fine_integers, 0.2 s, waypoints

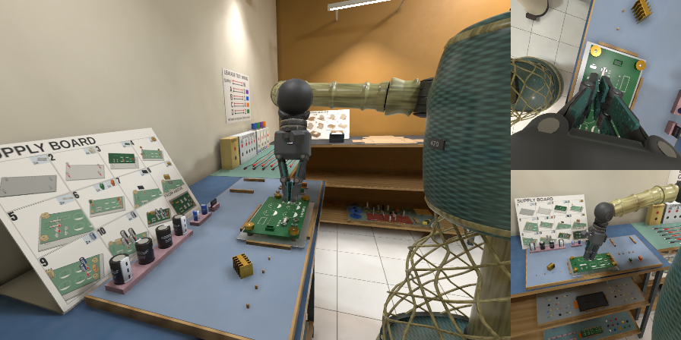R 584 109 104, 7 27 -96, 97 -26 0, 5. Base. Camera 627 648 300, 7 -97 -24, -100 -6 -5
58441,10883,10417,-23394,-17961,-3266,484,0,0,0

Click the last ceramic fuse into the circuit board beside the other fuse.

58201,14260,8899,-23455,-18023,-3253,6,-4,0,-2
